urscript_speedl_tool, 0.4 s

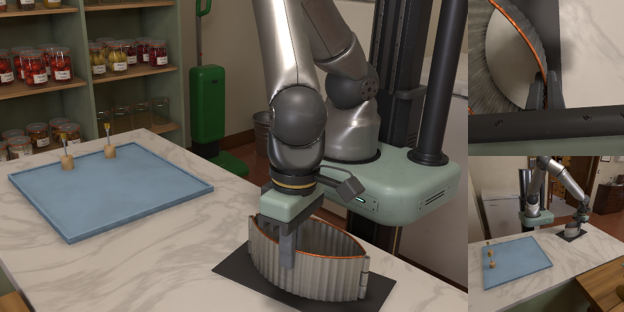R 85 420 594, 0 100 0, -58 0 -81, 3. Camera 484, 0 39 92, 100 -1 0

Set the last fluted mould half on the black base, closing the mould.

speedl(in_tool([0.000, 0.000, 0.000, 0.00, 0.00, 0.00]), a=5)
rq_move(183)
